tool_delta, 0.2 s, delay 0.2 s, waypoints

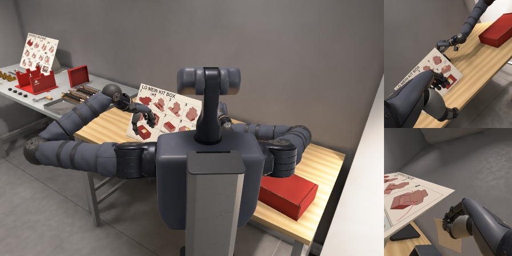R 112 702 1410, -23 50 83, -13 -87 48, 0, tips 16 42 123, 21 52 125, 4 51 125, -12 48 120, -27 50 110. L -183 637 1100, 7 100 6, -72 9 -68, 60, tips 15 -9 124, 21 -84 125, 4 -84 126, -12 -85 122, -28 -87 109. Base. Camera 1696, 1 50 87, 100 -2 0

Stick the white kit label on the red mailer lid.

R500500500501500500500t501516494i499489496m500495498r501499500l500501500 L500500500500500500499t500500500i500500500r500501500l500500500 B482501448
